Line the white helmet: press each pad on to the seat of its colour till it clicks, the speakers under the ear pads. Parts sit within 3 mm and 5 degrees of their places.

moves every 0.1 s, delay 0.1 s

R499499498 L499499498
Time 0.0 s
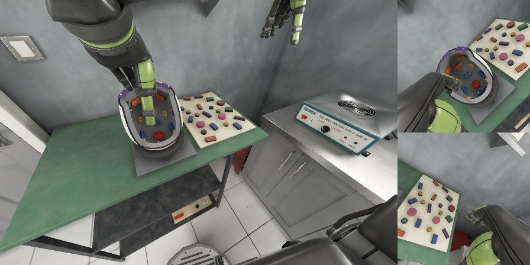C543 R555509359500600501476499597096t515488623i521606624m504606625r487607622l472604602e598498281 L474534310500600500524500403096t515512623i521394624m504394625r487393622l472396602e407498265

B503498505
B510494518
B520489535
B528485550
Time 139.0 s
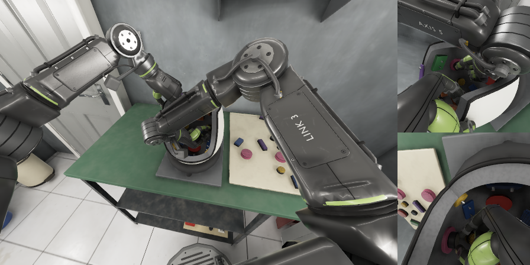C543 R510584347580495560502600506006t515534620i516564628m507545561r490543555l478542550e530520315 L473563353488591541406477525026t514479624i520438625m506438625r490457556l478459551e413537291

Rt507541476i508457468m500500502r500500501l501500501
Rt505527482i507460468m500500499r500501499
Rt505518488i508465477m500500497r500501498l500500498
Rt504511493i507470484r500501498
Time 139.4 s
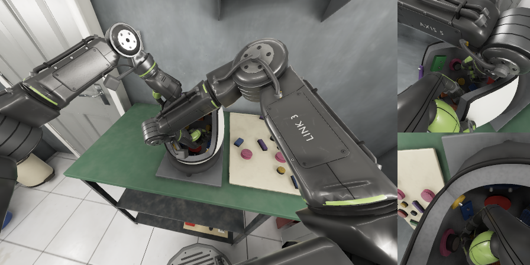C543 R510585347580496560501600505000t515556613i516559624m507545564r490543558l479541552e530520315 L473563353489591540406478525026t514479624i520438625m506438625r490457556l478459551e412537290

Rt503504497i505476490m500500497r500501498l500501498
Rt502497500i504484495m500501497r500501498l500501498 Lt508444469m499524487
Rt501490503i502492499r500501498
Rt500484506i501501502m500501497r500501498l500501498
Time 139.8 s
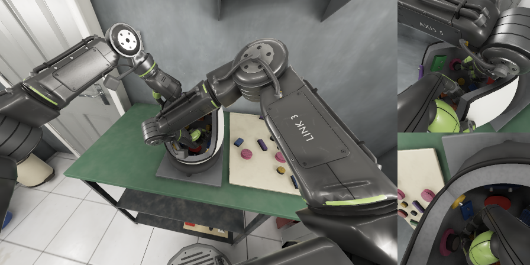C543 R510585347580496560501600506000t515552614i517559625m507545561r490544555l478542549e530520315 L473563353489591540406478525026t513479624i520438625m505438625r490457556l478459551e412537290

Rt499484506i498503502m500500501r499500500l500500501 Li500527488m501522488
Rt502509497i503480492m500499504r500499503l501499503
Rt505533481i508461474m500499505
Rt508542472i510454463r500499502 Li498525489m500523487
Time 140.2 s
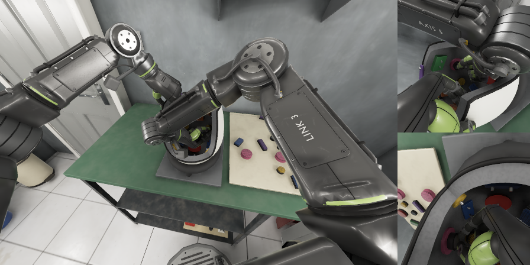C543 R510585347580496560501600505000t516545617i520560626m507545562r490543556l478542551e530520315 L473563353489591540406478524026t514479624i523438625m506438625r490457556l478459551e412537290

R503496499t505527481i506458466m500500501r500500499
R505497498t505520487i508463475m500500497r500501498l500501498
R506499498t504510493i507467483 L503499500t509445469i503529486m501522488
R506499499t503504497i505474489m500501497r500501498 L501498500
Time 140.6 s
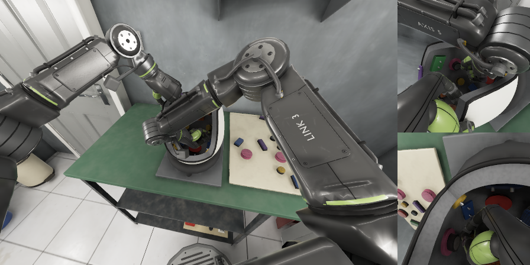C543 R511585347580495560501600506000t514556613i516560624m507545563r490543556l478542551e531520315 L473563353489591540406477525026t512479624i515438625m503438625r490457556l478459551e412537290

R506499499t502497500i504482494m500501497r499501498l500501498 L500498499
R507499498t501478507i500509504m499498511r500496510l501497508 L498498498i497524490m497525486
R508498497t501482506i500506504m499498512r500496510l501497509 L496497497
R509498497500501499500m500499509r500498507l501498507 L495496498i498525489m497526485
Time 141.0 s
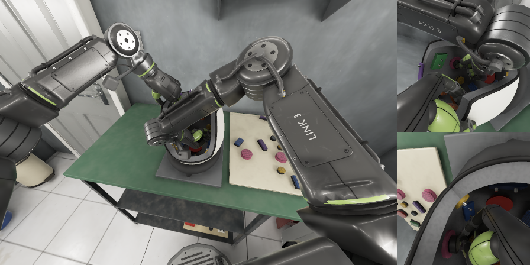C543 R512585346579496561501600506000t515545617i517558626m506544565r490541559l478540553e532519315 L473563353490591540406478525026t513478624i518437625m506437625r490457556l478459551e412537290

R509500499t502503499i502494497r500501500l500500501 L495496500i503531485m500525487
Rt505522492i506476487m500500498r500501498l500500498
Rt507533484i508466477m500500497r500500497 Li496530487m500527485
R509499499t507533481i509465475m500500497r500500497l501501498 Li496529488
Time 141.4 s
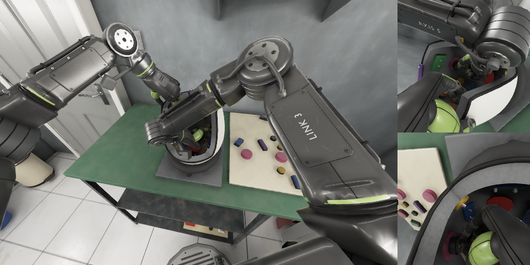C543 R512585346579496561501600506000t514547617i516554624m506544570r490541562l478540556e532519315 L472562353491591540406479525026t515476624i524434626m507436626r490457556l478459551e411538290

Rt508533478i510462471m500500497l501501498
Rt508532478i510461470m500500497r500501497l501501498 Lt506448470i497530487
Rt503492505i501497500m500500506r500499506l500499505 Li500533485
R506499498t505508497i504479490m500499504r500499504l500499503 L498498501
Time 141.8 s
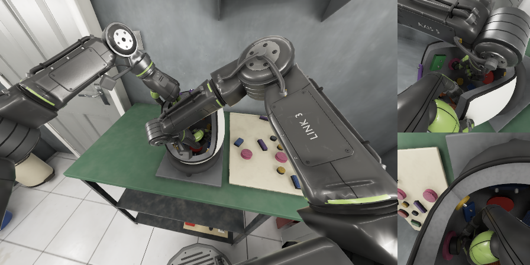C543 R513585347579496561501600506000t512553616i516556623m507544567r490541559l479541554e533519315 L472562353491591540406479526026t513476623i519434626m505435626r490457556l478459551e411538290

R504499499t504494504i501496499m500500506r500499505l500499505 L502499500i498532486
R502500499t505511496i504481491m499500500r500501500l500500499 L505501499i497530487
Rt506522488i506470482m500500497r500500497l500500498 Li496528488
Rt506523488i506470483m500500497r500500497l501500497
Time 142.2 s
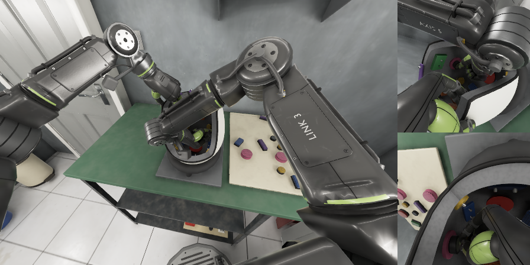C543 R512585347580495560502600506000t513550619i516557624m506544572r490540564l479539558e532519315 L473562353490591540405479525026t513477624i523435626m505436626r490457556l478459551e412538290

Rt506520489m500500497r500500497l501501498
R502499499500500500500t507518490i506471484m500500497r500500497l501501498 L502499499500500500500
Rt507518490m500500497l500501498
Rm500500497r500501497l500500498
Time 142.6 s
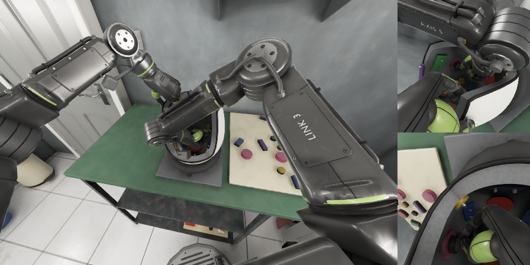C543 R512585347580496560501600506000t512552618i516557624m506544568r490540560l479540554e532520315 L473563353491591539405480525026t513477624i523435626m505436626r490457556l478459551e412538290

Rm500500497l500500498
Ri506472484m500500497r500501498l500501498
R503498499t503486505i500503501m500499508r500499508l500499507
R500495499t503488504i500501501m500499507r500499506l500499506
R498492499i501501501m500500504r499500504l500499503
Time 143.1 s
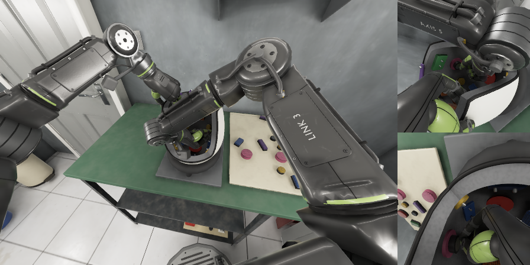C543 R511585347580495560501600506000t513549620i516559625m507543569r491540561l479540556e532520315 L473563353491591540405480525026t513477624i523435626m505436626r490457556l478459551e412538290

R501494499m500501498r499501498
R505497499t501507497i502486495
R507499498t503515494i504478491m500500497r500500497l501501498 L502499499501500501500
R508499498t504522490i505470487m500500497l501501498 L501498500501500502500
